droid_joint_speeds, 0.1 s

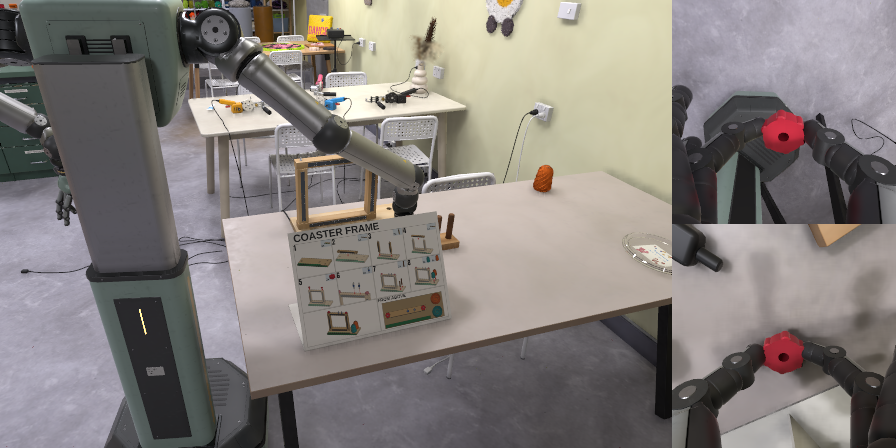R joints 155 135 -143 36 -58 -25 109, 81 -730 769, 0 0 -100, -25 -97 1, 26, tips 0 -23 144, 23 93 137, 0 20 146, -23 94 137. L joints 64 68 -123 124 -28 -44 -101, 305 296 886, 21 -2 -98, 70 -70 16, 25, tips 0 23 144, 23 -78 145, 0 -20 146, -23 -78 145. Torso joints 926. Base. Camera -1122 -410 1594, 87 -8 -49, -9 -100 1

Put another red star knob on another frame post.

[-0.37, 0.06, 0.37, 0.61, -0.34, -0.18, 0.37, 0.91, 0.000, 0.000, 0.000, 0.000, 0.000, 0.000, 0.000, 0.000, 0.000, 0.000, -0.012, 0.009, 0.01, 0.00, 0.00, 0.00, -0.02, 0.00, 0.01, 0.92, 0.000, 0.000, 0.000, 0.000, 0.000, 0.000, 0.000, 0.000, 0.000, 0.000, 0.000, 0.000, -0.002, 0.000, 0.000, 0.00]
